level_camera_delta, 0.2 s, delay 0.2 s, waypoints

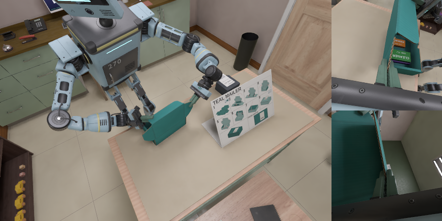R -144 707 489, 92 -33 -22, -25 -91 32, 3. L 68 736 590, -62 65 -45, -59 0 81, 2. Base. Camera 917, -8 79 60, 100 10 0

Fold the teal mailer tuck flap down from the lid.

R500506496483497490497 L503501501501499501498
